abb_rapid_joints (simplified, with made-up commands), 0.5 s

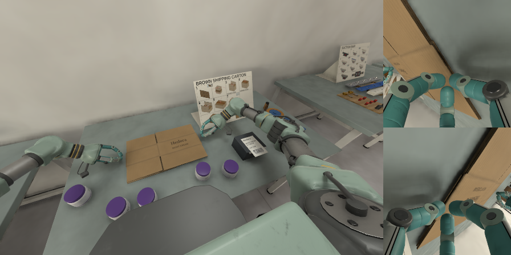R joints 59 46 -65 57 150 -93 -65, 558 -274 35, 0 76 -65, 0 65 76, 7, tips 0 -11 147, 10 5 147, -10 6 147. L joints 68 44 -85 69 148 -72 -64, 561 191 34, 0 -73 -68, 0 68 -73, 7, tips 0 12 147, 9 -6 147, -10 -5 147. Torso joints 314. Base. Head -20 44. Camera 103 -29 592, 67 -25 -70, -35 -94 0
T_ROB_R: MoveAbsJ [58.8,46.2,-64.6,56.9,149.6,-92.6,-65.2], v10, fine, tool0;
T_ROB_R: g_MoveTo 6.5;
T_ROB_R: Set_thumb [0.0,-11.3,146.8];
T_ROB_R: Set_index [9.9,5.5,146.7];
T_ROB_R: Set_middle [-9.5,5.8,146.9];
T_ROB_L: MoveAbsJ [68.1,44.4,-84.9,68.9,148.0,-71.9,-64.5], v10, fine, tool0;
T_ROB_L: g_MoveTo 6.5;
T_ROB_L: Set_thumb [0.0,11.6,146.5];
T_ROB_L: Set_index [9.5,-5.6,146.7];
T_ROB_L: Set_middle [-9.7,-5.4,146.6];
Set_torso [313.8];
Set_base [0.0,0.0,0.0];
Set_head [-20.3,44.3];

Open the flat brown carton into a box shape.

T_ROB_R: MoveAbsJ [57.3,45.0,-64.2,57.3,148.4,-90.4,-66.1], v30, fine, tool0;
T_ROB_R: g_MoveTo 6.7;
T_ROB_R: Set_thumb [0.0,-11.6,147.2];
T_ROB_R: Set_index [10.4,5.8,146.9];
T_ROB_R: Set_middle [-9.7,5.9,147.0];
T_ROB_L: MoveAbsJ [66.6,43.2,-84.8,69.3,146.2,-69.5,-64.9], v40, fine, tool0;
T_ROB_L: g_MoveTo 6.7;
T_ROB_L: Set_thumb [0.0,12.1,146.9];
T_ROB_L: Set_index [9.9,-5.0,147.0];
T_ROB_L: Set_middle [-9.3,-5.3,146.8];
